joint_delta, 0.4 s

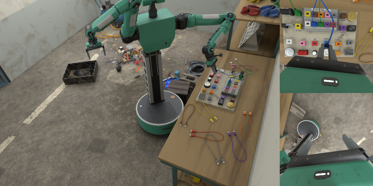R joints 153 -10 103 123 32 64 89, 261 -538 510, 0 0 -100, 0 -100 0, 110. L joints 84 73 -107 130 50 -78 102, 468 387 196, 32 25 -91, 60 -80 -1, 15. Torso joints 774. Base. Camera 1817 -520 1471, -72 12 -68, 28 95 -12

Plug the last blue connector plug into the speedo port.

R501501499501500498498500 L373359409461196386789493 T501 B500500500
